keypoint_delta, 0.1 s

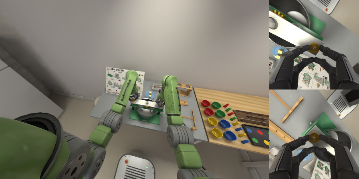R 221 648 410, 0 100 0, -82 0 -57, 22, tips 18 -19 146, 18 19 146, -18 6 141, -18 -5 142. L -19 647 464, 0 100 0, -96 0 -29, 22, tips 18 19 147, 18 -19 147, -18 -6 142, -18 6 142. Base. Camera 832, 0 75 66, 100 0 0

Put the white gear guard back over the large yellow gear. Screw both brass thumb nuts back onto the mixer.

R508500502492500480507500521t500517493i500478491m500492497r500508496 L508500500513500518487500484t500483493i500523491m500507496r500492497 B500500500
